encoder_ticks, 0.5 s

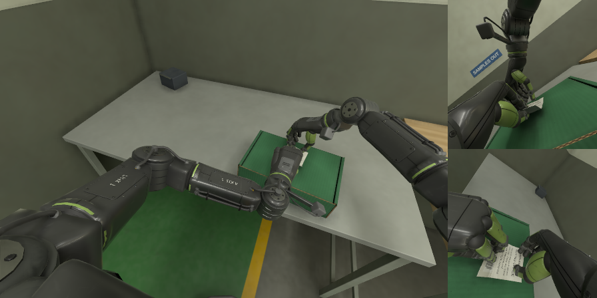R joints 76 16 -75 52 93 -57 -34, 635 -35 115, 1 2 -100, 46 89 2, 24, tips 15 27 124, 21 67 125, 4 66 125, -13 68 122, -28 69 109. L joints 61 17 -95 98 -24 -78 98, 566 -28 115, 71 -7 -70, -70 6 -71, 0, tips 15 -39 125, 21 -49 125, 5 -52 125, -13 -46 122, -28 -49 110. Torso joints 426. Base. Head 21 46. Camera 100 28 597, 65 25 -72, 36 -93 0
2911,2227,1199,2637,3102,1395,1659,24,15,27,124,21,67,125,4,66,125,-13,68,122,-28,69,109,2739,2241,969,3164,1776,1156,3161,0,15,-39,125,21,-49,125,5,-52,125,-13,-46,122,-28,-49,110,426,0,0,2048,2286,2569

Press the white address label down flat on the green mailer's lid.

2911,2227,1198,2640,3101,1396,1662,24,15,27,124,21,67,125,4,66,124,-13,68,122,-28,69,109,2736,2238,974,3162,1779,1153,3164,0,18,-51,121,20,-43,123,5,-48,123,-12,-45,121,-28,-49,110,426,0,0,2048,2287,2569
